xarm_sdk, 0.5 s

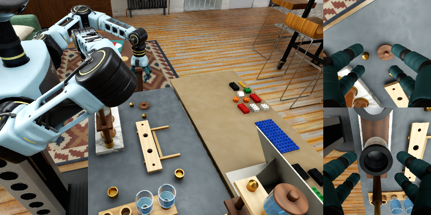R 253 42 255, 1 -1 -100, 100 -1 1, 55, tips 19 -36 131, 19 35 131, -19 36 131, -19 -35 131. L 452 283 150, 0 0 -100, 89 -46 0, 38, tips 18 27 131, 19 -27 131, -19 -27 131, -19 28 131. Base. Camera 324 -601 731, 20 72 -67, 97 -25 2
right.set_servo_cartesian([253.4, 42.2, 255.3, 179.4, 0.4, 89.5])
right.set_gripper_position(416)
right.move_thumb(18.9, -35.7, 130.7)
right.move_index(18.6, 35.1, 130.7)
right.move_middle(-18.6, 35.7, 130.7)
right.move_ring(-18.6, -35.3, 131.0)
left.set_servo_cartesian([452.4, 282.7, 150.4, -179.9, 0.2, 62.9])
left.set_gripper_position(291)
left.move_thumb(18.5, 27.3, 131.3)
left.move_index(18.6, -27.2, 131.0)
left.move_middle(-18.6, -27.3, 131.2)
left.move_ring(-18.6, 27.6, 130.8)
base.move(0.0, 0.0, 0.0)

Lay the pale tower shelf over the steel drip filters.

right.set_servo_cartesian([330.5, -4.1, 315.5, 179.7, 0.0, 90.0])
right.set_gripper_position(544)
right.move_thumb(18.9, -43.7, 130.7)
right.move_index(18.6, 44.1, 130.7)
right.move_middle(-18.6, 43.7, 130.7)
right.move_ring(-18.6, -44.3, 131.0)
left.set_servo_cartesian([452.1, 282.6, 150.7, -179.9, 0.1, 62.9])
left.set_gripper_position(294)
left.move_thumb(18.4, 27.5, 131.4)
left.move_index(18.6, -27.5, 131.1)
left.move_middle(-18.6, -27.6, 131.2)
left.move_ring(-18.6, 27.9, 130.9)
base.move(-0.1, 0.0, 0.0)
